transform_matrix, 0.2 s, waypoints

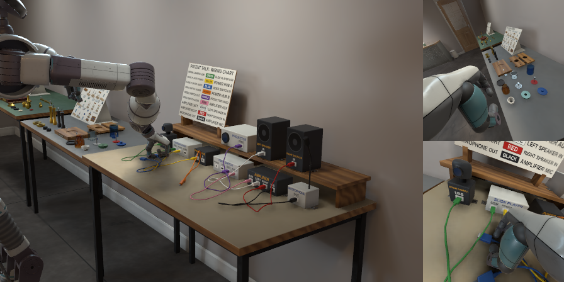R 777 22 799, 0 25 -97, 98 -21 -6, 9, tips 24 38 133, 26 78 135, 8 55 93. L 568 513 1036, 25 0 -97, 0 -100 0, 11, tips 24 -36 133, 26 -80 135, 8 -54 93. Base. Camera -507 -2199 1571, 57 78 -26, 81 -59 0
right matrix: 0.218 0.976 -0.005 0.777 0.946 -0.210 0.246 0.022 0.240 -0.058 -0.969 0.799; gripper: 0.009; thumb: 0.024 0.038 0.133; index: 0.026 0.078 0.135; middle: 0.008 0.055 0.093
left matrix: 0.969 -0.002 0.245 0.568 -0.001 -1.000 -0.004 0.513 0.245 0.004 -0.969 1.036; gripper: 0.011; thumb: 0.024 -0.036 0.133; index: 0.026 -0.080 0.135; middle: 0.008 -0.054 0.093
base: 0.000 0.000 0.000

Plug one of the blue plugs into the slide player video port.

right matrix: 0.219 0.976 -0.009 0.776 0.946 -0.210 0.247 0.022 0.239 -0.062 -0.969 0.800; thumb: 0.024 0.037 0.134; index: 0.026 0.079 0.136
left matrix: 0.969 -0.002 0.246 0.569 -0.001 -1.000 -0.004 0.513 0.246 0.004 -0.969 1.036; index: 0.025 -0.080 0.136
